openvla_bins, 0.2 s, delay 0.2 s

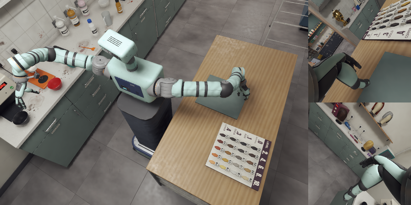R -648 -15 1007, 12 50 86, -48 79 -39, 81, tips 13 -10 103, 18 89 104, 3 90 105. L 622 -36 1355, 11 50 86, -66 -61 43, 24, tips 13 -14 104, 13 -65 105, 6 -37 62. Base. Camera 2213, -12 -50 -86

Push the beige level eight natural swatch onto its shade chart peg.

done
